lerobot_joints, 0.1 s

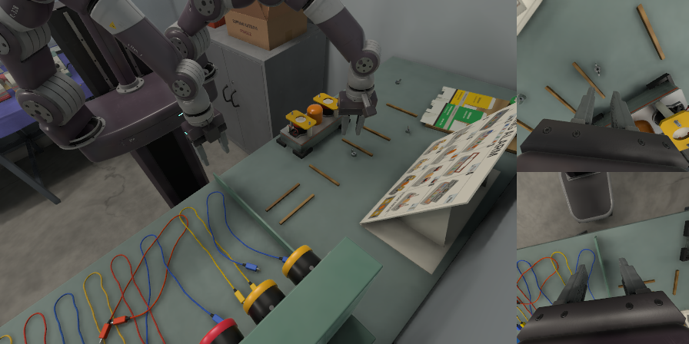R joints -44 15 32 101 0 32 45, 316 59 141, 0 0 -100, 2 100 0, 57. L joints 30 48 20 68 0 46 103, 486 437 83, -1 0 -100, -74 -68 1, 30. Torso joints 766. Base. Camera 812 -111 618, -56 34 -75, 63 76 -13
{"right_j1.pos": -44.0, "right_j2.pos": 14.7, "right_j3.pos": 32.1, "right_j4.pos": 101.1, "right_j5.pos": 0.4, "right_j6.pos": 31.8, "right_j7.pos": 44.7, "right_grip.pos": 60, "left_j1.pos": 30.1, "left_j2.pos": 47.6, "left_j3.pos": 19.8, "left_j4.pos": 67.5, "left_j5.pos": -0.4, "left_j6.pos": 45.6, "left_j7.pos": 102.8, "left_grip.pos": 32, "t1.pos": 766.1, "forward.pos": 0.0, "left.pos": 0.0, "turn_left.pos": 0.0}

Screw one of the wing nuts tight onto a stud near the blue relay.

{"right_j1.pos": -44.0, "right_j2.pos": 14.7, "right_j3.pos": 32.1, "right_j4.pos": 101.2, "right_j5.pos": 0.5, "right_j6.pos": 31.8, "right_j7.pos": 44.7, "right_grip.pos": 60, "left_j1.pos": 28.0, "left_j2.pos": 54.0, "left_j3.pos": 18.2, "left_j4.pos": 61.8, "left_j5.pos": -0.3, "left_j6.pos": 46.4, "left_j7.pos": 124.5, "left_grip.pos": 32, "t1.pos": 766.2, "forward.pos": 0.0, "left.pos": 0.1, "turn_left.pos": 0.0}
